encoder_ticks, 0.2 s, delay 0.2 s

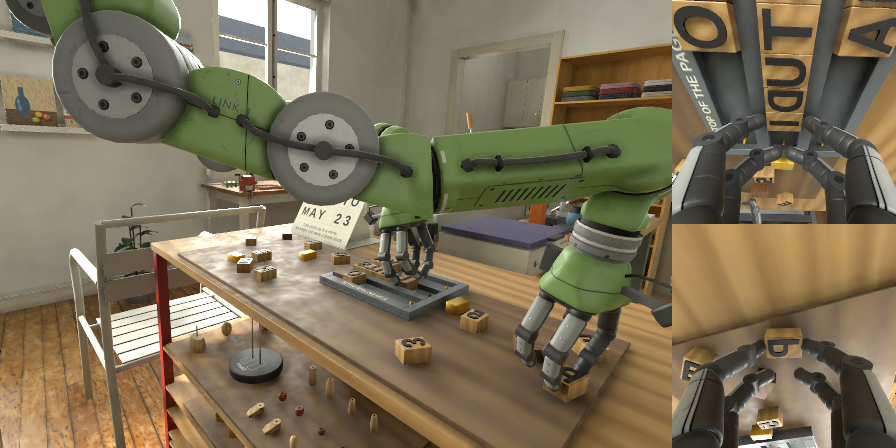R joints 35 14 47 36 144 127 -71, 507 -452 37, 2 17 -99, -99 15 0, 36, tips 18 -26 147, 18 26 147, -18 19 145, -18 -19 145. L joints -30 38 13 48 161 106 4, 578 -162 49, 3 -31 -95, 99 11 0, 40, tips 18 28 147, 18 -28 147, -18 -9 141, -18 9 141. Torso joints 709. Base. Camera 42 -614 285, 60 78 -20, 80 -60 3
2448,2210,2581,2461,3682,3498,1245,36,18,-26,147,18,26,147,-18,19,145,-18,-19,145,1706,2475,2190,2597,3880,3251,2090,40,18,28,147,18,-28,147,-18,-9,141,-18,9,141,709,0,0,2048

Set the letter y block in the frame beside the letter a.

2448,2194,2613,2469,3666,3528,1235,20,18,-8,142,18,2,139,-18,5,141,-18,-5,141,1712,2419,2247,2666,3830,3326,2127,44,18,29,147,18,-30,147,-18,-28,146,-18,28,146,709,0,0,2048
